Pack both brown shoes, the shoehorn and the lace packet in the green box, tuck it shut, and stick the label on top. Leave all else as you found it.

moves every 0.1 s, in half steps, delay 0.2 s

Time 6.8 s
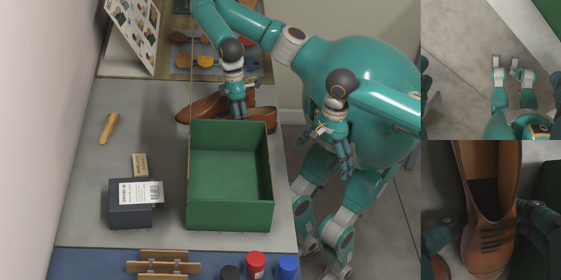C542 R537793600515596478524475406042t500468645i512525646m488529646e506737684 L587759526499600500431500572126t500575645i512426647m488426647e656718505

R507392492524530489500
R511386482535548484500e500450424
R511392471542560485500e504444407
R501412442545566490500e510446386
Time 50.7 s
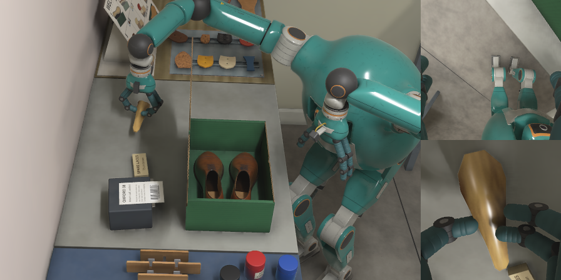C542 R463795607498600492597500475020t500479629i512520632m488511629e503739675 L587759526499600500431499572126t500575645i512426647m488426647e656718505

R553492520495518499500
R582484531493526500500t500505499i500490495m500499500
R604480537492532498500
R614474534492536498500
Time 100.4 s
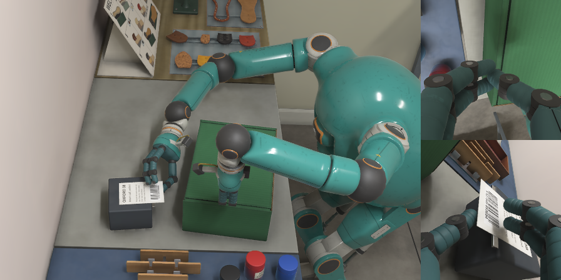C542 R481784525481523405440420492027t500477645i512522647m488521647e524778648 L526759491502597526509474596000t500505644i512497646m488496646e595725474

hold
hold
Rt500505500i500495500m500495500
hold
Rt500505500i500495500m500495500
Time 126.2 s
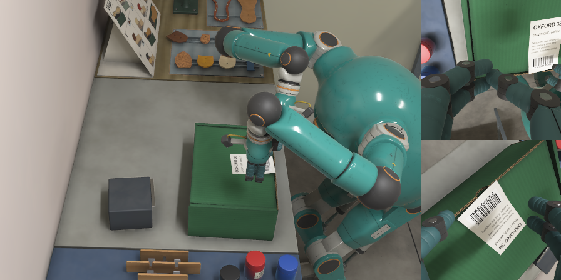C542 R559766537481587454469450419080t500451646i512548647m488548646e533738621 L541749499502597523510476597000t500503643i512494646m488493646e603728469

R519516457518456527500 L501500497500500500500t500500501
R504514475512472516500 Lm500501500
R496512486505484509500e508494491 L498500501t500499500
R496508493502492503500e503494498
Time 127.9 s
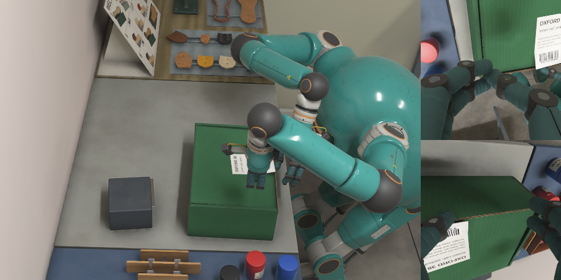C542 R563770524476589460520464409079t500451646i512548647m488548646e539735610 L542749496503597526511474596000t500503644i512494646m488493646e604728469

R505500501497504499500t500505500i500495500m500494500
R508500502496508498500t500512500i500488500m500488500
R508498502496510498500m500488500
R506498506494512497500t500509500i500488500m500488500
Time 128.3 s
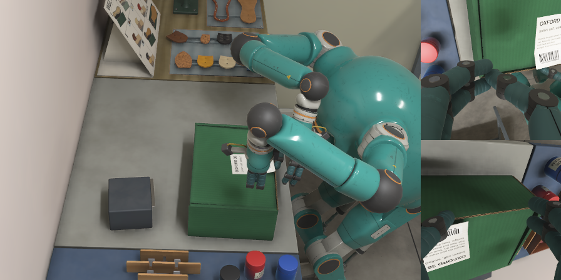C542 R564770525475588460518463409076t500453646i512546647m488546646e539735610 L542749496503597526511474596000t500503644i512494646m488493646e604728469

R503496510489522493500t500511500i500488500m500488500
R500496512481534488500t500512500i500488500m500488500
R496494514477546483500t500512500i500488500m500488500
R493494516472552479500t500503500i500498500m500499500 L501502502
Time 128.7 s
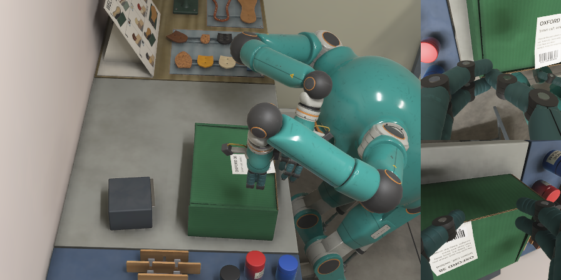C542 R564769526474586457503457410048t500466646i512532647m488531647e538735612 L542749496503597526511474596000t500503644i512494646m488493646e604728469

R489496518469554479500t500508498i500493499m500494499 L503512512502498499500
R489498518468552477500t500504500i500496500m500497500 L503526526503496501500
R489500518469552474500t500509498i500493499m500494499 L506540538505494501500
R490502519469552474500t500516495i500487496m500488497 L509550548508492502500
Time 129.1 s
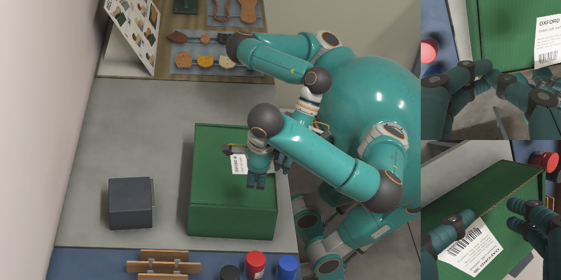C542 R563768529469581450463441428031t500476645i512524647m488524646e535738616 L542750498503596527510473596000t500503644i512494646m488493646e605729468

R490504519466550473500t500503500i500497500m500498500 L510556554508492502500
R491506517466548473500t500496502i500502501m500501501e485522518 L508558553508492502500e520510491
R492510514471540478500 L505558541507494500500
R493512511477532481500 L505552525505496501500
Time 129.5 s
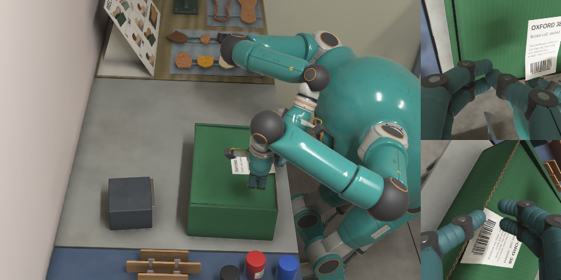C542 R560769533464574443429439464013t500486643i512515645m488516645e531743620 L544762508500595531505469595000t500503644i512494646m488493646e609732466

R495512507485522486500 L503540510
R498512504491514492500 L501528502
R499512503493508495500 L500522500
R499514503495504496500 L500518500
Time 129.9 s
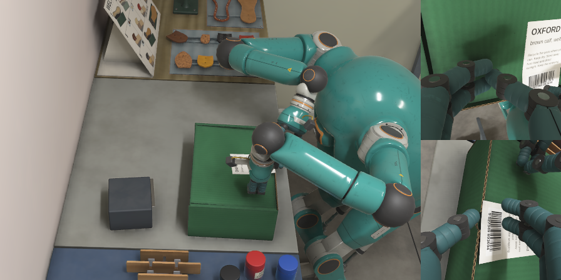C542 R559771536461570440417446490024t500479646i512519647m488520646e530748622 L544772513498594534503466594000t500503644i512494646m488493646e611735464

R498510501499502498500 L500510500
hold
R500500500
hold
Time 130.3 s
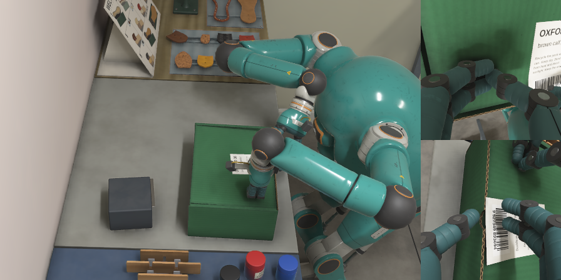C542 R559773536461570440415447494024t500479646i512520647m488520646e529750622 L544774513498594534503466594000t500503644i512495645m488494645e612735464

hold
R491500501
R482500501
R485500502
R493498500
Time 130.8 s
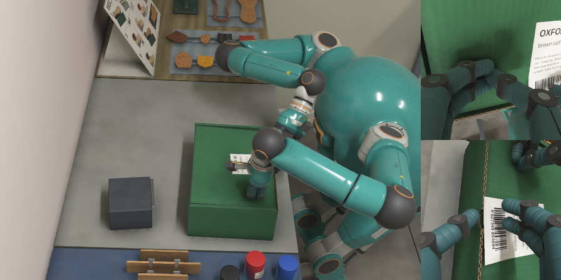C542 R557773536461570440415447494024t500479646i512520647m488520646e529750622 L544774513498594534503466594000t500503644i512495645m488495645e612735464

R494492501501500497500
R490488503500500496500
R481490511499500491500
R475494517501500490500
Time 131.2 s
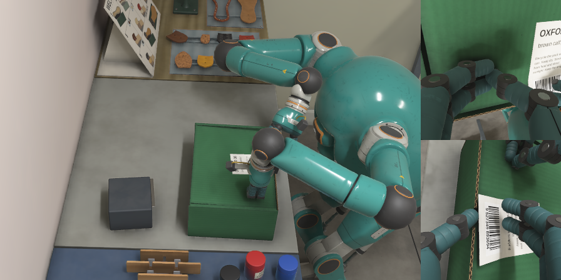C542 R556772536462570440415448494025t500478646i512520647m488520646e528750624 L544774513498594534503466594000t500503644i512495645m488495645e612735464

R484496512500500493500
hold
hold
Rt500505499i500496500m500496500
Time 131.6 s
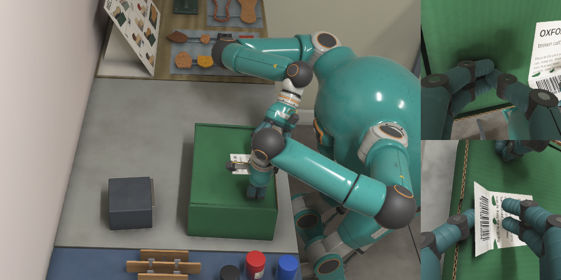C542 R552771539466572440412453494024t500478646i512520647m488520646e526752629 L544774513498594534503466594000t500503644i512495645m488495645e612735464

Rt500506499i500495500m500495500
Rt500506500i500495500
Rt500505500i500495500m500495500
Rt500504500i500495500m500495500
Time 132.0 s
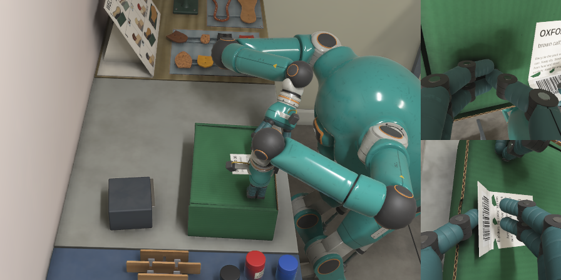C542 R552771539466572440412453494016t500483645i512516647m488516646e526751629 L544774513498594534503466594000t500503644i512495645m488495645e612735464

Rt500505500i500495500m500495500
Rt500505500i500495500m500495500
Rt500505500i500495500m500495500
Rt500505500i500494500m500495500
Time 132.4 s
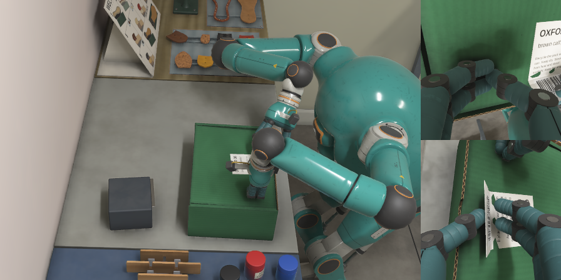C542 R552771539466572440412453494005t500489645i512510647m488511647e526751629 L544774513498594534503466594000t500503644i512495645m488495645e612735464

Rt500505500i500495500m500495500
Rt500502499i500498499m500498499
R496496500t500506497i500495497m500496498
R493490500t500510494i500492495m500493496
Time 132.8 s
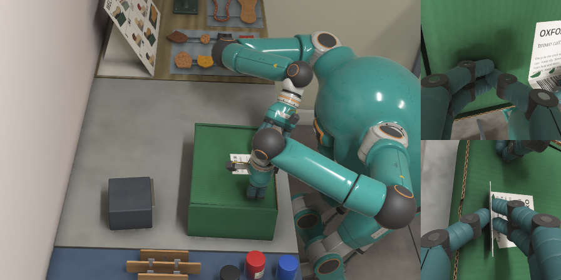C542 R552771539466572440412453494000t500492646i512508648m488507647e526751629 L544774513498594534503466594000t500503644i512495645m488495645e612735464

R493488500i500492496
R493490500t500510495i500491496m500493497
R496494500
Rm500494498
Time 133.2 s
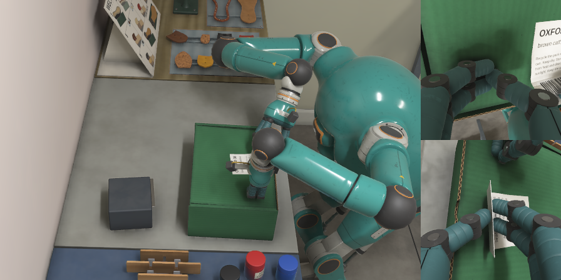C542 R551768539466572440412453494000t500493645i512507646m488506646e527750629 L544774513498594534503466594000t500503644i512495645m488495645e612735464

hold
hold
R493492500
R486480499
R480468498499500503500e501476506
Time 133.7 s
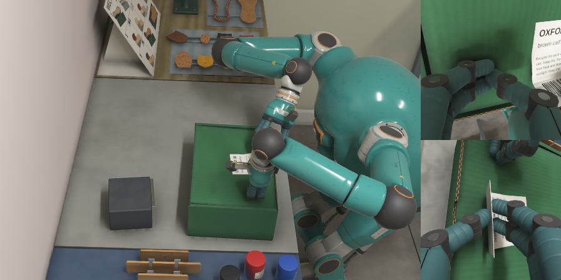C542 R551768539466572440412453494000t500493645i512507646m488505646e527750629 L544774513498594534503466594000t500503644i512495645m488495645e612735464

R476460498500502504500
R473452497501502506500
R474446499501504509500
R467450498499506514500
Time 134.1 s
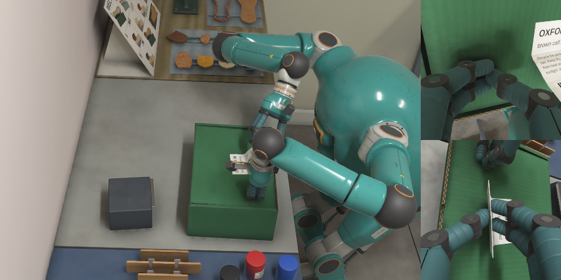C542 R546760538464572440413451494000t500493645i512506646m488505646e527744630 L544774513498594534503466594000t500503644i512495645m488495645e612735464

R454460496498506520500
R445476497499506526500
R441492497500508528500
R447512496500508528500
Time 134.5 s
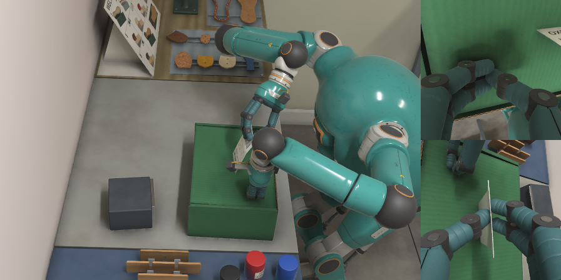C542 R538750538453566441419441498000t500493645i512506646m488505646e528739631 L544774513498594534503466594000t500503644i512495645m488495645e612735464

R459524496500504528500
R478516499500502516500
hold
hold
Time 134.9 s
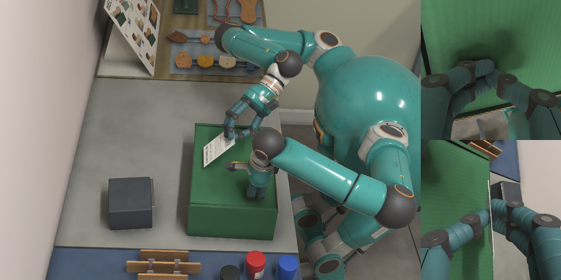C542 R528752537439556444432427501000t500493645i512506646m488505646e528740633 L544774513498594534503466594000t500503644i512495645m488495645e612735464

Ri500493498m500494497
R502506499 L498504501
R520524498500500496500e501502495 L495492503502500499500
R538542499500500488500 L488478507506500499500
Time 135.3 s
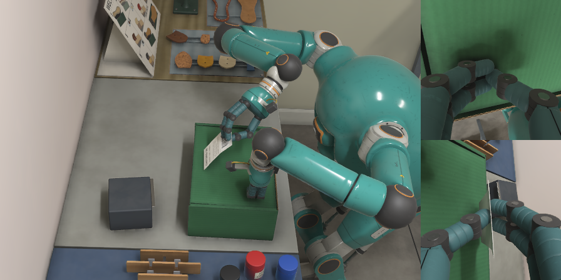C542 R527752537438555444433426502000t500493645i512506646m488505646e528741633 L544774513498594534503466594000t500503644i512495645m488495645e612735464

R541546499499500475500 L471468514511500498500i500501500m500501500
R531542498499500462500 L453470522517500497500
R513536499497500455500 L441478529521500497500e449490520
R502528499498500453500 L436484532524500498500e449496520
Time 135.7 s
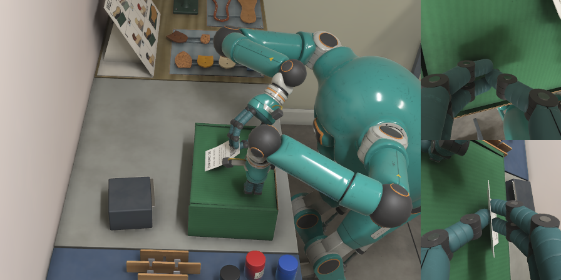C542 R534761537446563444424436502000t500493645i512506647m488505646e527746631 L540769516499592540503460592000t500503644i512494646m488494646e605734466

R497522502499500454500 L439488530525500499500e449500520
R494516501499500459500 L444494527522500499500
R493512500500500468500 L456498520516500500500
R496506500499500478500 L471498514512500500500
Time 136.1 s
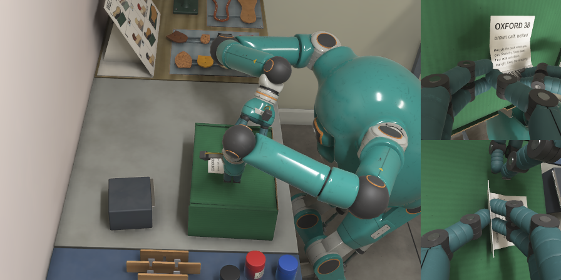C542 R535767537470577443406465503000t500493645i512506647m488506646e525754633 L526766523501583556502444583000t500503644i512494646m488494646e594734471

R500502500498500489500 L486498508
hold
hold
hold
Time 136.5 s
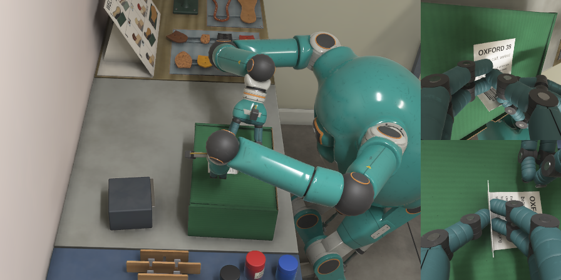C542 R535769537481580443402479503000t500493645i512506647m488506646e525756634 L521765525501579561502439579000t500503644i512494646m488494646e591735472

hold
hold
hold
L502500499
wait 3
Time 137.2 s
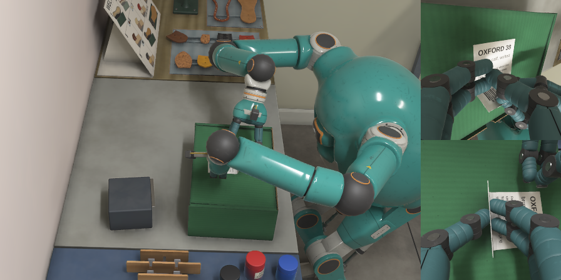C542 R535769537481580443402479503000t500493645i512506647m488506646e525756634 L521765525501579561502439579000t500503644i512494646m488494646e591735472

L506518515
L509536527
L507538524
L505530513
L504524507
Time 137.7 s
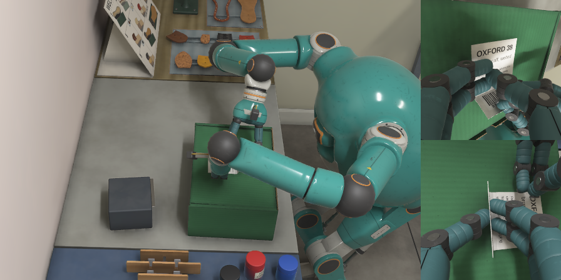C542 R535769537481580443402479503000t500493645i512505647m488506646e525756634 L522770529501579561502439579000t500503644i512494646m488494646e591736471

L501520506
hold
L500516504
hold
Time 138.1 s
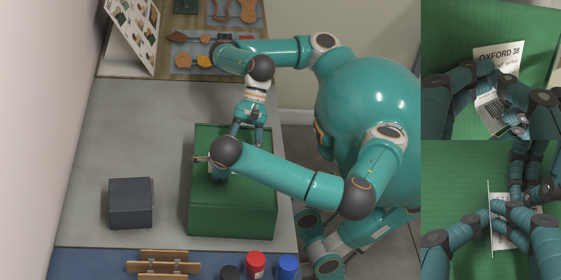C542 R535769537481580443402479503000t500493645i512506647m488506646e525756633 L522773530500579561502439579000t500504645i512496645m488496645e592737471

hold
Rt500505498i500497498m500496498
R500500500t500499500i500499500m500499500
R502500499t500498500i500502500m500502500
R504500500t500497500i500503500m500503500
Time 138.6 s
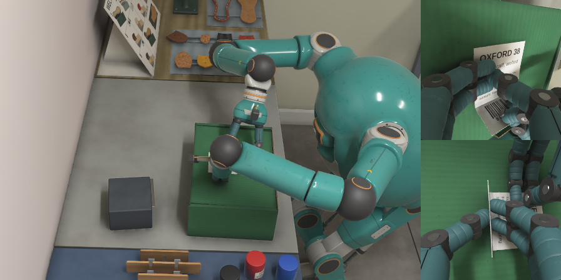C542 R535769537481580443402479503000t500492645i512506647m488506646e525756633 L522773530500579561502439579000t500504645i512497645m488496645e592737471

R504500500t500496500i500505500m500504500
R504500500t500492500i500510500m500508500 Li500498501
R504500500t500488500i500511500m500510500
R506500499t500487500
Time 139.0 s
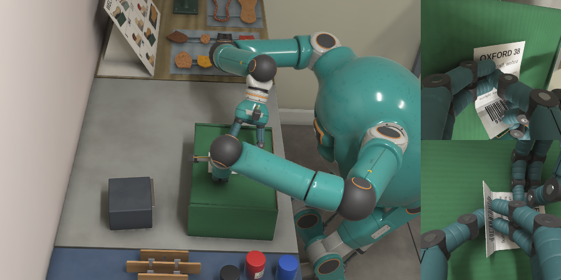C542 R536769537481580443402479503006t500488645i512510647m488510646e525756633 L522773530500579561502439579000t500504645i512497645m488497645e592737471

Rt500489500m500506501 Lt500498499
Rt500492500 L500516504502502499500
Rt500495500 Lt500498499
Rt500498500
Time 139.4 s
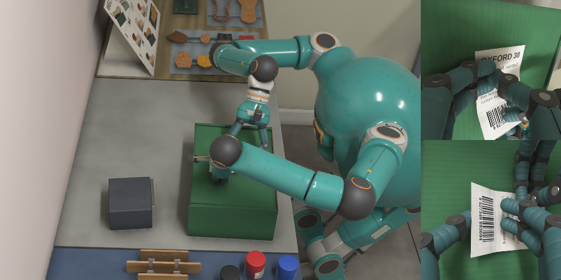C542 R537769537481580443402479503026t500475645i512519647m488518647e525756633 L522773530500579561503439579000t500505645i512497645m488497644e592737471

Rt500499501
Rt500501501 Lt500498499
Rt500502501 Li500497501
Rt500503500
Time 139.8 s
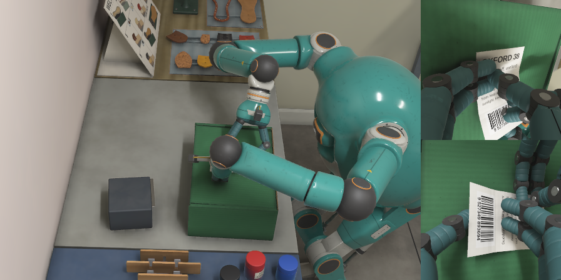C542 R537769537481580443402479503028t500474646i512519647m488519647e525756633 L522773530500579561503439579000t500505645i512497645m488497644e592737471

Rt500503500 Lm500497501
hold
Rt500502500
Rt500502500
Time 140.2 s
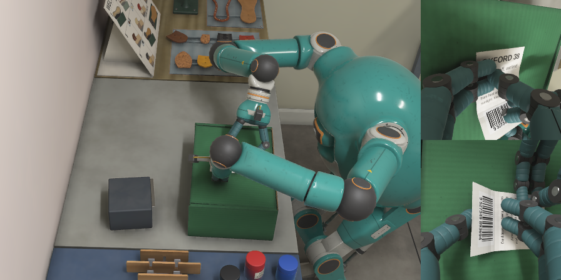C542 R537769537481580443402479503025t500477646i512519647m488519647e525756633 L522773530500579561503439579000t500505645i512497645m488497645e592737471

hold
hold
hold
R498506501
